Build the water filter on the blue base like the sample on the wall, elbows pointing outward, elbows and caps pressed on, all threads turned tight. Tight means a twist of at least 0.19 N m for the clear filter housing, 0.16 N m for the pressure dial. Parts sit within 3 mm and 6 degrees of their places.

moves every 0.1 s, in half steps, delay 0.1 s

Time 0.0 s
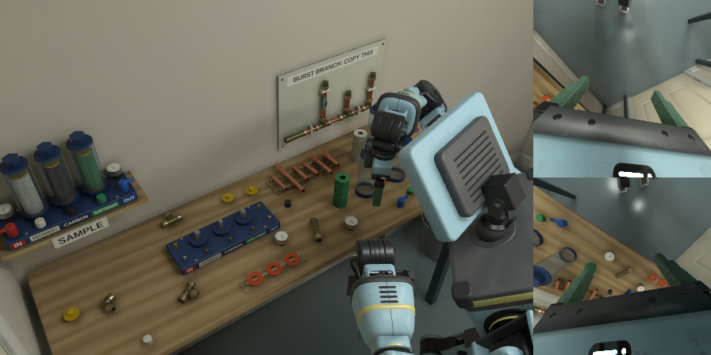C542 R573737501500600500480500402110e612704563 L552752412500600500480500402110e559712336

hold
R500496500e494506500 L500496500
R502486499e481514501 L500486500e493506503
R502474499e474514500 L500472500e487506505
R500462500e475502497 L500462500e490494506
R501452502501500502500e478492494 L501452502501500502500e494480507
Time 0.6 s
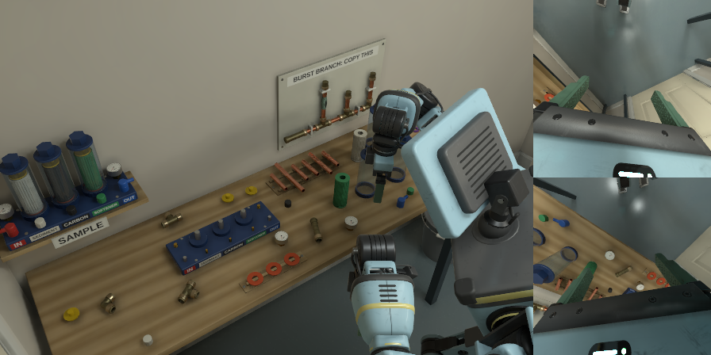C542 R573732501500600500480500402110e608706563 L552746412500600500480500402110e557711337

R503442501e481482491 L503442501e497472508
R502442499e485476489 L502442499e499466509
R500446500e492468490 L500446500e502464506
R500452500e501462493 L500452500e504462505
R500462500e507462497 L502462499e505468502
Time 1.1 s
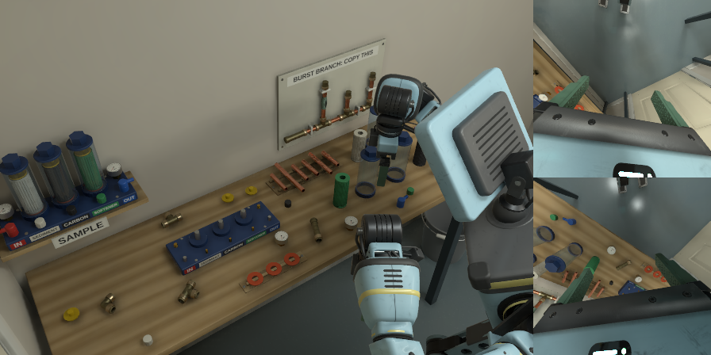C542 R573716501498600501480500402110e605698561 L553731412499600501480501402110e557702339

R502464499e507464497 L502464499499500503500e505470502
R502462499501500502500e507462497 L500460500e506470504
R502460499e511460495 L500460500e510464502
R500460500e513458495 L500462500e513462501
R500458500e515456494 L502458499e513462501
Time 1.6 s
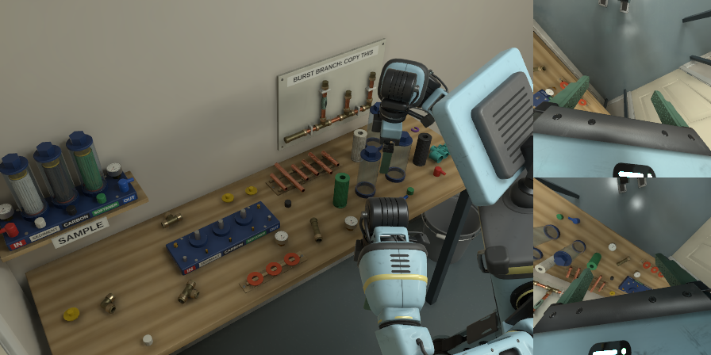C542 R574706501498600501480501402110e607687559 L553721412498600500480500402110e560693340

R500460500e515460494 L500460500e514466503
R500466500e514466492 L500466500e514472503
R498468501e516466491 L500468500e517474504
R498476501499500498500e520468490 L498476501499500498500e519478505
R496488500e520476492 L496490502e518488506
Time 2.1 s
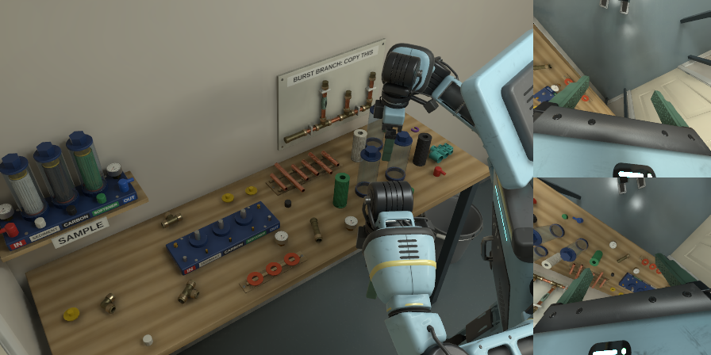C542 R574696501498600501480500402110e612677557 L553711412499600500480500402110e564685341

R494502500499500498500 L496504502501500497500e509504505
R494510502 Le499512503
L498502501499500498500
L500492500
R504492498500500500500
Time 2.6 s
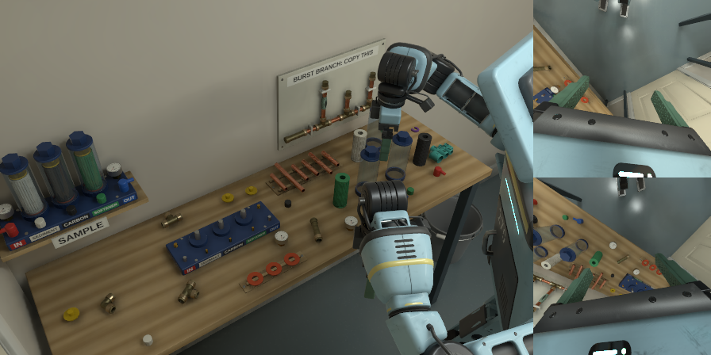C542 R572697501500600500480500402110e613676557 L552712412501600500480500402110e565686342

hold
B501498496
B504493488
B507488479
B509483470
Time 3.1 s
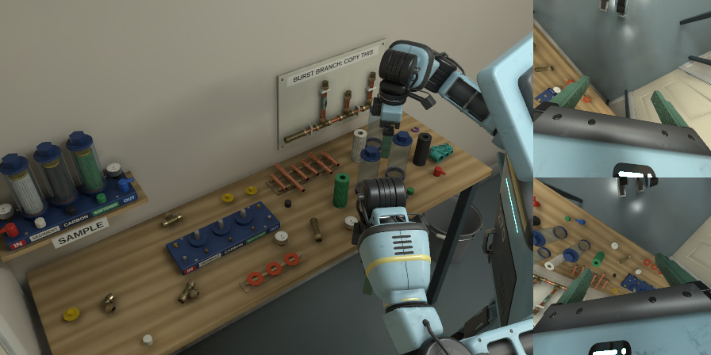C542 R574696506500600501477501403110e616676561 L551712417501600500477501403110e561686347

B511479463
B513475456
B514472449
B515469443
B517466439
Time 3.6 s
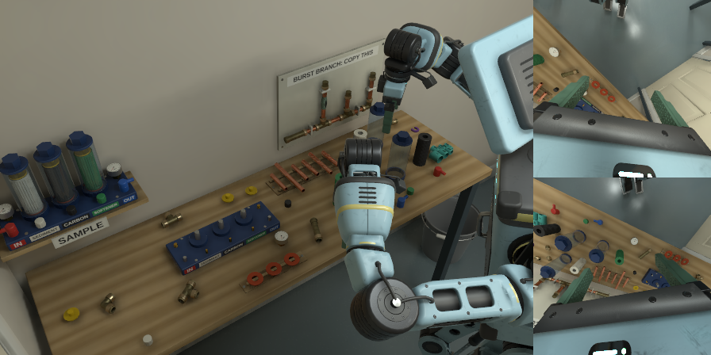C542 R584697535500600500460500408110e635676581 L546712452501600500460501408110e544686381

B518463436
B519462434
B519462432
B519462431
B518462432
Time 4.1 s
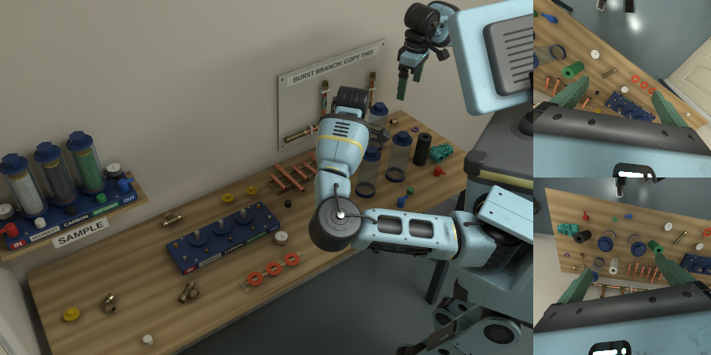C542 R608697573500600500439500421110e668676604 L550712502501600500438500421110e530686434

B518463435
B517465438
B516467442
B515470447
R501498497 B513474453
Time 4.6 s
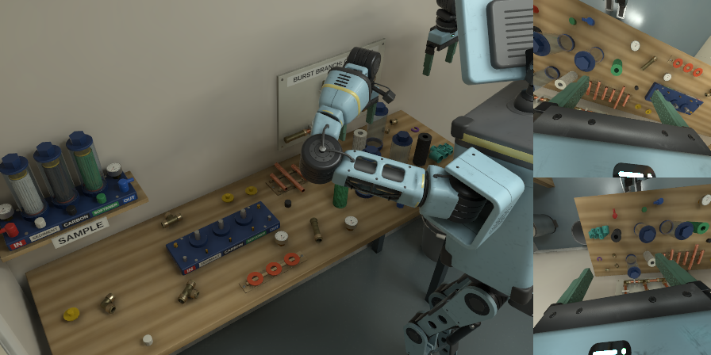C542 R637697601500600500422500437110e703676618 L564712545501600499422500437110e529686483

B512478460
B510482468
B507487476
B504492484
B502496493
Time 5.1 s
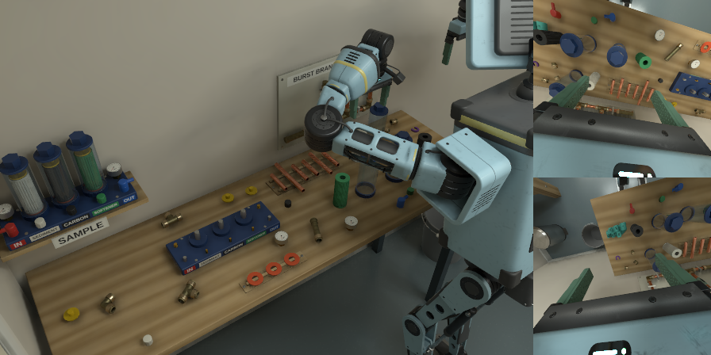C542 R653697612500600500416500446110e721676621 L575712565501600499416500446110e533686507

hold
hold
hold
hold
hold
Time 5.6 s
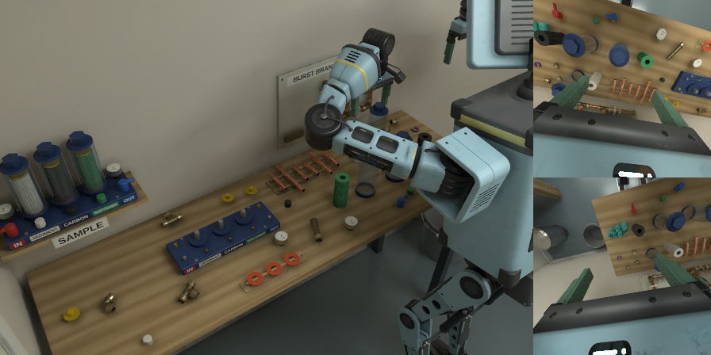C542 R653696612500600500416500446110e721676621 L575712565501600500415500447110e533686507

R510514509e519500499 L488510488500496500460e491494478
R520530518e542498496 L474522469501492502460e482490451
R535546527e562498492 L460536450501488502460e475488424
R545556536e573500487 L451544438500486500465e474504407
R550566542e571518488 L443552430500484500500e477524401
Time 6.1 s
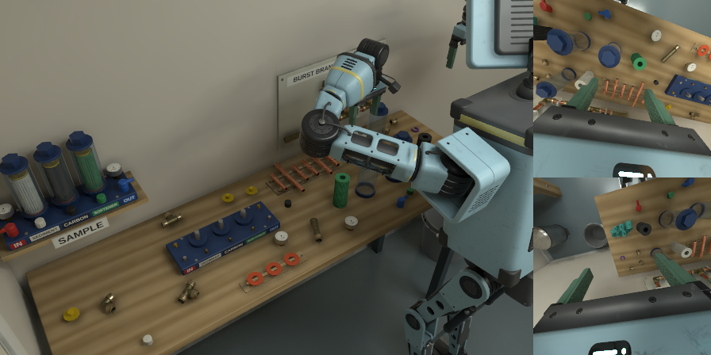C542 R660706617500600500416500446110e733676620 L567719555500600500420500440066e528685492

R550568542501500502500e565532490 L441554429500482500500
R552572541e559540491 L441556429499482498500
R552568541 L441552429500482500500
R549562540 L442550429500482500500
R546564537 L442556429498482501500
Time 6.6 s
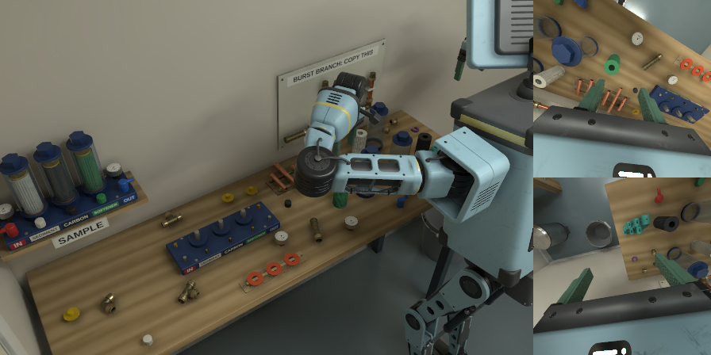C542 R674725628500600500416500446110e749686616 L551734536500600500432501427060e526693465

R536548530 L441554429498482501500
R524532521 L441554429500482500500
R511516511 L442554429500482500500
L442554427500482500500
L441554429500482500500
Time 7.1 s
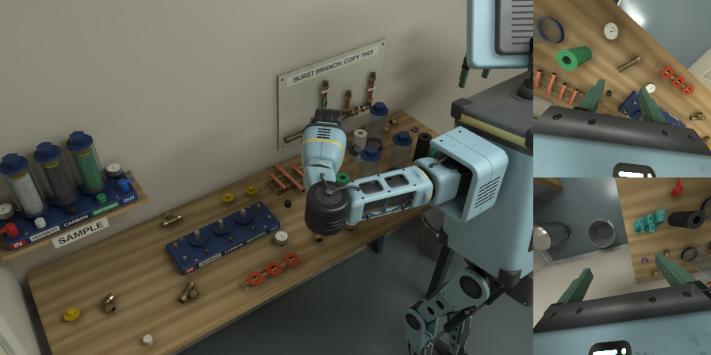C542 R680732633500600500416500446110e754690614 L536747519501600500444500417060e530697445

L441554429501482502500
L442552429499482503500
L442552429498482501500
L441554429500482500500
L442554429500482500500
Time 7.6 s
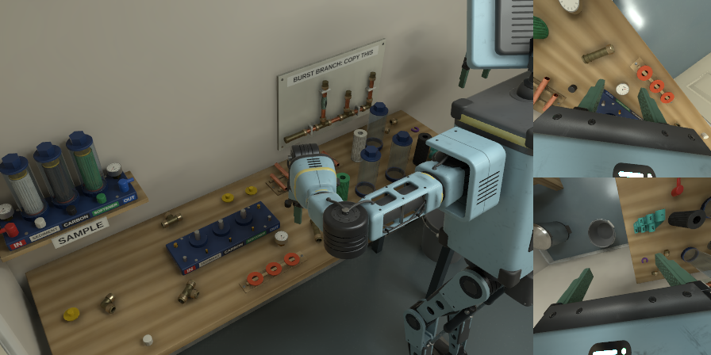C542 R680732633500600500416500446110e754690614 L518763498500600500460500408060e540696426

L442552429500482500500
L442554429498484501500e518502475
L444552432499484503500
L450548441501484502500
L464550454500488500500
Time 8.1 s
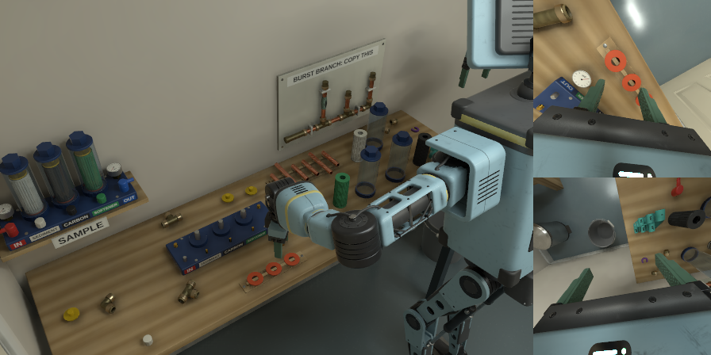C542 R680732633500600500416500446110e754689614 L503778480500600500475500403060e544695421

L480548473
L492538490
L497528497
L500516500
L500508500
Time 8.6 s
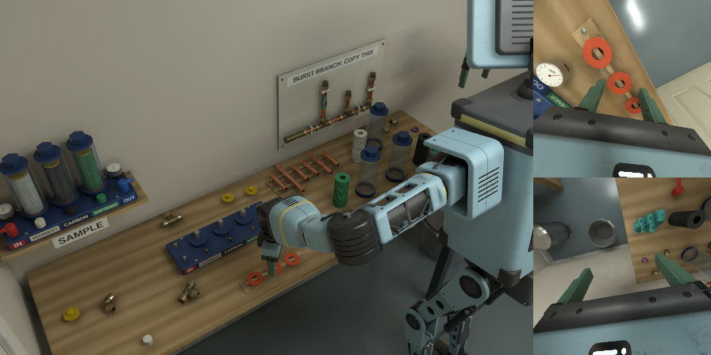C542 R680732633500600500416500446110e754689614 L500787477500600500478500402060e542696423

L500504500500498500500
hold
hold
hold
L500510504
L499522509
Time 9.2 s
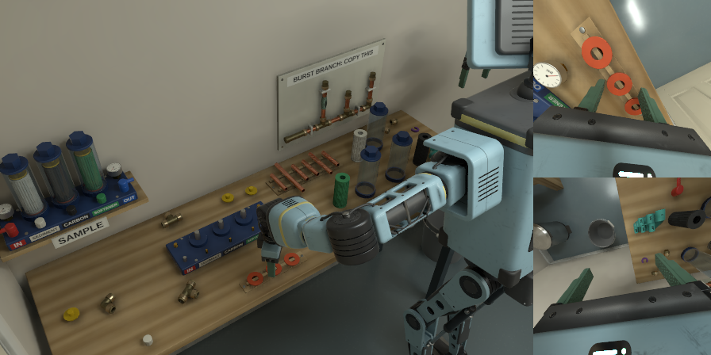C542 R680732633500600500416500446110e754689614 L500788477500600500479500402060e541696424

L499526507
R500500500 L499522503
L500512500
hold
L500500500
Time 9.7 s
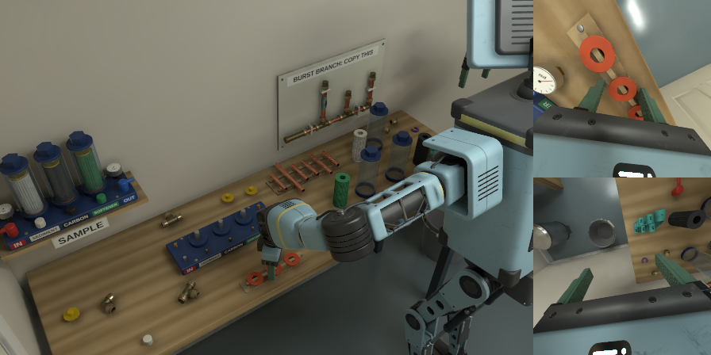C542 R680732633500600500416500446110e754689614 L500793478500600500479500402060e540697426

L500500500498500501484
hold
hold
hold
hold
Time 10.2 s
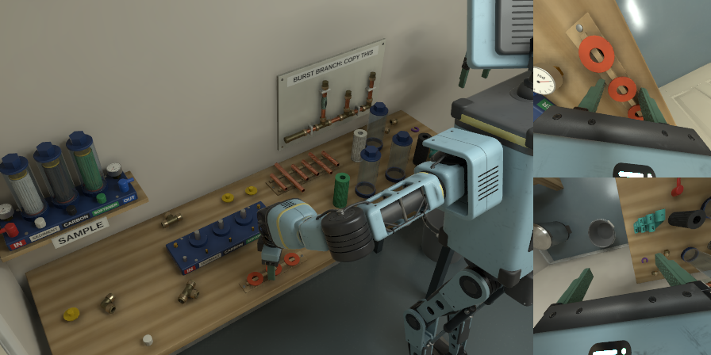C542 R680732633500600500416500446110e754689614 L500793478500600499479499402048e540698426

hold
hold
L500500500502500499495
hold
hold
hold
